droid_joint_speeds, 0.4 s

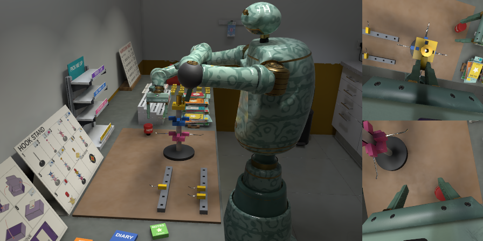R joints 81 35 -87 80 -103 76 -72, 540 -123 933, 0 43 -90, 100 1 0, 77. L joints 102 20 -85 123 124 -119 -39, 379 37 1091, 27 0 -96, -1 -100 0, 13. Torso joints 357. Base. Camera 328 1412 1549, 5 -92 -38, -100 -6 0

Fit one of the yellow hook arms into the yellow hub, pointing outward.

[0.00, 0.00, 0.00, 0.01, 0.00, 0.00, 0.01, 0.30, 0.00, 0.00, 0.00, 0.01, -0.01, 0.00, 0.00, 1.00, 0.000, 0.000, 0.000, 0.000]
